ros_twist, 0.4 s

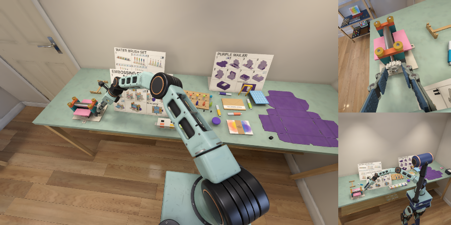R 493 657 98, -3 70 -71, 100 -1 -6, 40. Base. Head 6 53. Camera -6 143 754, 60 6 -80, 11 -99 0

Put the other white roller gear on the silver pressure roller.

twist: {linear: {x: -0.001, y: 0.024, z: 0.001}, angular: {x: 0.00, y: 0.00, z: 0.00}}
gripper: {position: 0.031}
cmd_vel: {linear: {x: 0.000, y: 0.000}, angular: {z: 0.000}}
head: {pan: 0.00, tilt: 0.00}
